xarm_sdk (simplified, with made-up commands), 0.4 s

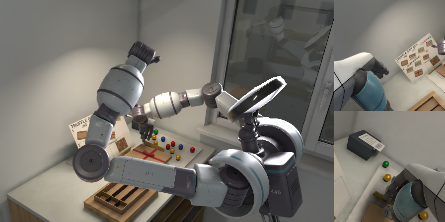R 879 -265 947, 0 1 -100, 11 -99 -1, 14, tips 21 41 154, 34 76 154, 9 75 154. L 620 191 1435, 0 0 -100, -100 0 0, 119, tips 21 14 152, 30 -130 154, 6 -130 154. Base. Camera -295 1077 1971, 55 -72 -42, -77 -63 7
right.set_servo_cartesian([878.5, -265.2, 946.6, -179.7, -0.2, 6.5])
right.set_gripper_position(103)
right.move_thumb(21.2, 40.7, 153.7)
right.move_index(33.7, 75.8, 154.4)
right.move_middle(9.3, 75.3, 154.1)
left.set_servo_cartesian([619.9, 191.4, 1435.0, 180.0, 0.1, -90.0])
left.set_gripper_position(850)
left.move_thumb(21.5, 13.6, 151.9)
left.move_index(29.9, -129.6, 153.6)
left.move_middle(5.8, -130.1, 154.5)
base.move(0.0, 0.0, 0.0)

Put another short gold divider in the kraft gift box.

right.set_servo_cartesian([899.7, -304.8, 934.8, -179.9, -0.7, 6.5])
right.set_gripper_position(101)
right.move_thumb(21.4, 40.2, 153.2)
right.move_index(34.0, 75.0, 154.4)
right.move_middle(9.3, 75.4, 154.0)
left.set_servo_cartesian([620.1, 191.7, 1434.9, 179.9, 0.1, -90.0])
